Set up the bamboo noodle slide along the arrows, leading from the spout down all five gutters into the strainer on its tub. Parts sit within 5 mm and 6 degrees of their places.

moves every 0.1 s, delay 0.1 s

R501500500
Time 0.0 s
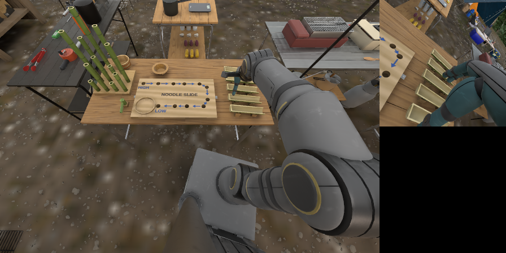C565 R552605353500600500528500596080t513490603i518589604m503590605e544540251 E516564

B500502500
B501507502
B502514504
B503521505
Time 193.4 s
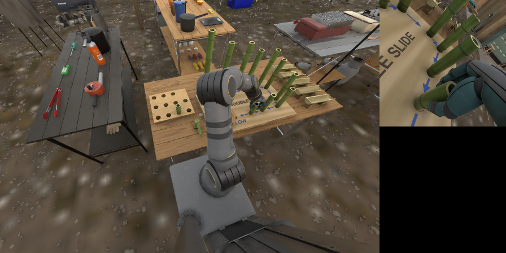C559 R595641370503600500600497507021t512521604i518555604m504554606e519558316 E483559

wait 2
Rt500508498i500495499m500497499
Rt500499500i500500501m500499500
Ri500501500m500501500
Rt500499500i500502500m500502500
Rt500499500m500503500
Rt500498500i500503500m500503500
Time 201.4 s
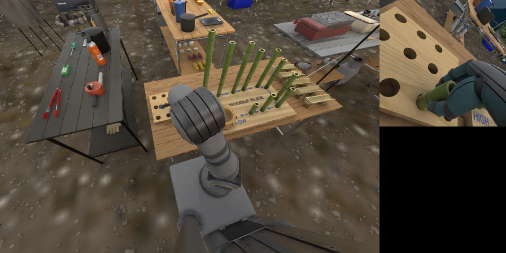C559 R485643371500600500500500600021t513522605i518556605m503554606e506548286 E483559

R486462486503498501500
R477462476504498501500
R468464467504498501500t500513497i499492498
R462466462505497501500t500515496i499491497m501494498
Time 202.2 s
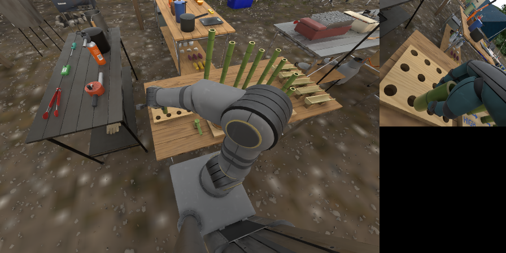C559 R467619354498600509495491600020t513522604i517555605m503555606e529542282 E483559

R475483474
R483489483501498500500
R491494491
hold
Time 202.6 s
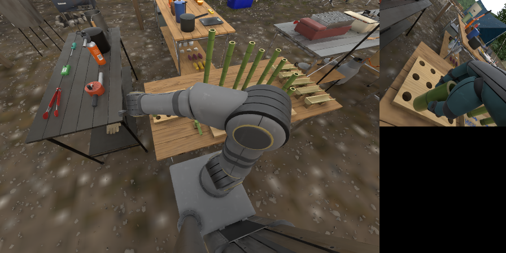C559 R457613344497599512493487599020t513522604i518555605m504554606e530542281 E483559

hold
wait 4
R501500502
hold
hold
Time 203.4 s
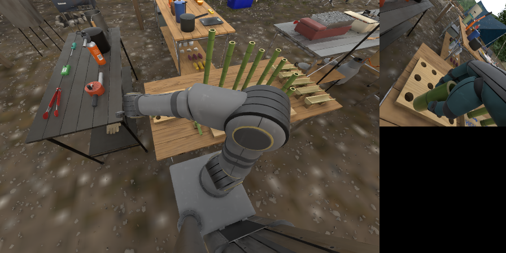C559 R456612343497599512493487599020t513522604i518555605m504554606e529542281 E483559

hold
hold
B500496500
B500490500
B500482500
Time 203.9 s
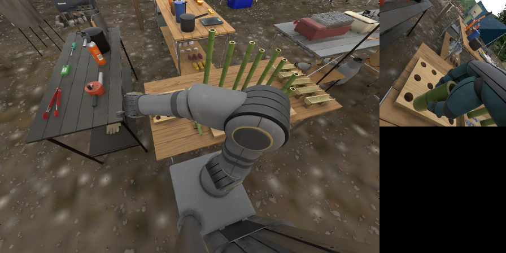C559 R456613344497599512493487599020t513522604i518555605m504554606e530542281 E483559

B500474500
B500467500
B500461500
B500454500
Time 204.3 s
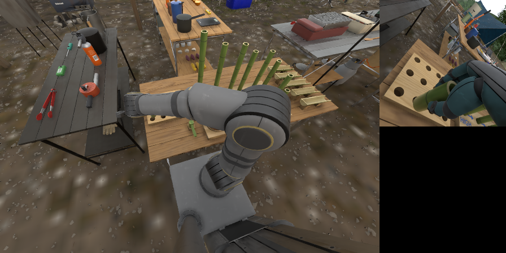C559 R454612344497599512493487599020t513522604i518555605m504554606e528542281 E483559

B500448499
B500443499
B500439500
B500436500
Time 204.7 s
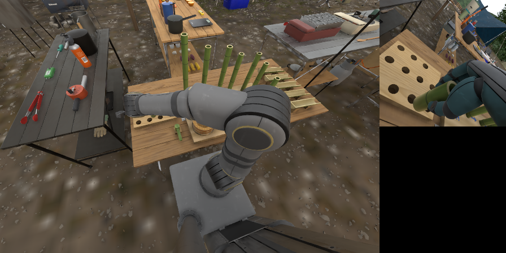C559 R457614343497599512493487599020t513522604i518555605m504554606e530543281 E483559

B500432500
B500430500
B500428500
B500427499
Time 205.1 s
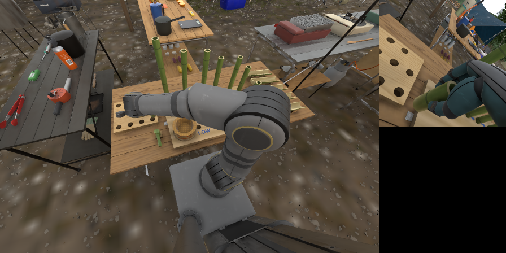C559 R456615342497599512494487599020t513522604i518555605m504554606e529545279 E483559

B500427499
B500428500
B500430500
B500432500
